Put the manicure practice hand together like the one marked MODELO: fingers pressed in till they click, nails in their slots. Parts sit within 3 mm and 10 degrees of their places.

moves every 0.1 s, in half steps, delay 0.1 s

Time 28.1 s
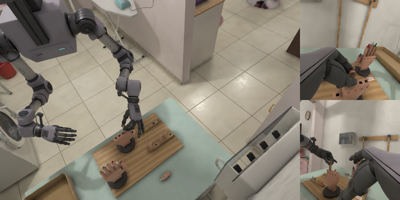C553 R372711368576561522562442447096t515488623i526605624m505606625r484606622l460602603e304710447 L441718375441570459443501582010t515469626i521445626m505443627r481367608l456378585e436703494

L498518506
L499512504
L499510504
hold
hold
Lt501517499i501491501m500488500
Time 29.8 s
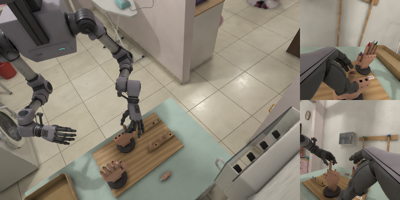C553 R371711369576561522562442447096t515488623i526605624m505606625r484606622l460602603e304710447 L441719375441570460443499582039t515481624i523426626m505426626r481367608l456378585e436703493

L509480505
L522464510
L553480512
L579510506499500502500
L595530504
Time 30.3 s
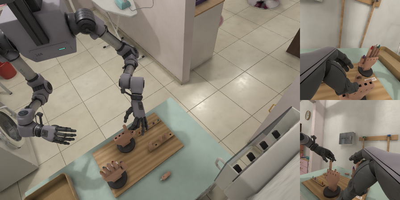C553 R371711369576561522562442447096t515488623i526605624m505606625r484606622l460602603e304710447 L449716377441570460443499582039t515481624i523426626m505426626r481367608l456378585e445698496

L600540501497500501500
L600544501497498501500
L597546503497498501500
L593552503497500501500
L592558501497500501500
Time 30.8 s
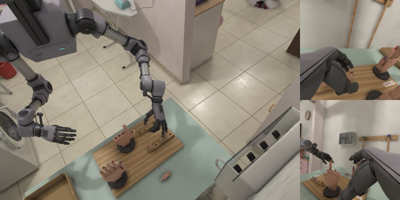C553 R371711369576561522562442447096t515488623i526605624m505606625r484606622l460602603e304710447 L475727377440569459443500582039t515480624i523426626m505426626r481367608l456378585e461686495

L585564500
L578566502500498500500
L560564499500498500500
L539562498
L514556497500500500500
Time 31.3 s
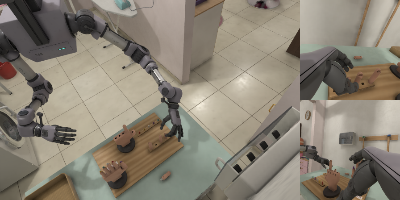C553 R371711369576561522562442447096t515488623i526605624m505606625r484606622l460602603e304710448 L495743377439567457443500582039t515480624i523426626m505426626r481367608l456378585e463686480

L498546495
L495526496
hold
hold
hold
